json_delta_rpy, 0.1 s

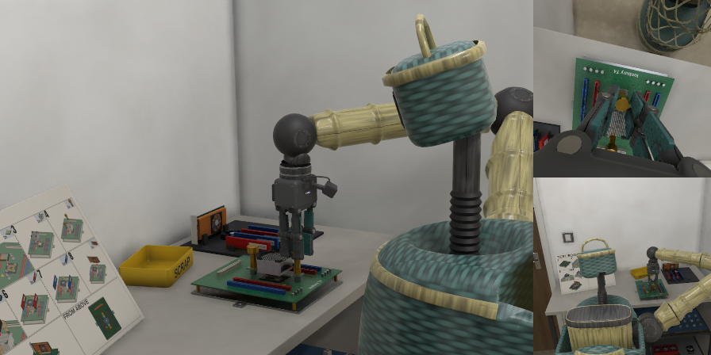R 524 -303 100, 0 0 -100, 2 100 0, 22. Base. Camera -400 1155 642, 55 -81 -22, -83 -56 -3

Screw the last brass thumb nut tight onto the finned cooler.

{"arm": {"rotation": {"roll": 0.0, "pitch": 0.1, "yaw": -11.3}, "grip": 0.18}}
